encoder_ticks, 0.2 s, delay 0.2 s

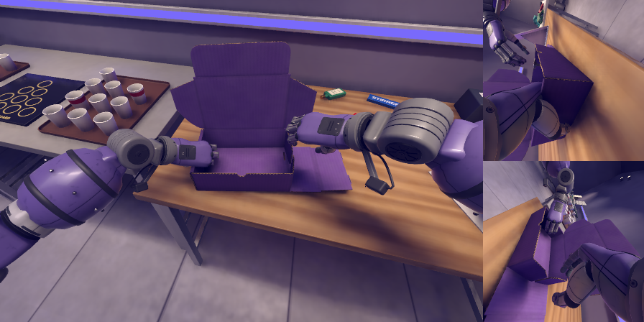R joints 80 62 -58 124 50 -46 -12, 530 -155 125, 53 -10 -84, 39 91 14, 42, tips 15 18 124, 21 75 125, 4 75 125, -13 76 121. L joints 65 42 -47 99 66 -43 -71, 579 110 20, 65 -2 -76, 4 100 0, 7, tips 13 -35 124, 21 -56 124, 4 -58 124, -13 -57 121. Torso joints 378. Base. Head 0 49. Camera 178 0 474, 65 0 -76, 0 -100 0
2954,2756,1388,3456,2613,1527,1913,42,15,18,124,21,75,125,4,75,125,-13,76,121,2787,2528,1516,3177,2795,1554,1235,7,13,-35,124,21,-56,124,4,-58,124,-13,-57,121,378,0,0,2048,2049,2609

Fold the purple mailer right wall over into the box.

2932,2766,1415,3453,2577,1557,1966,45,15,16,124,21,78,125,4,78,125,-13,78,121,2773,2526,1512,3164,2800,1581,1204,0,16,-42,122,20,-54,123,4,-58,124,-12,-57,121,378,0,0,2048,2050,2609
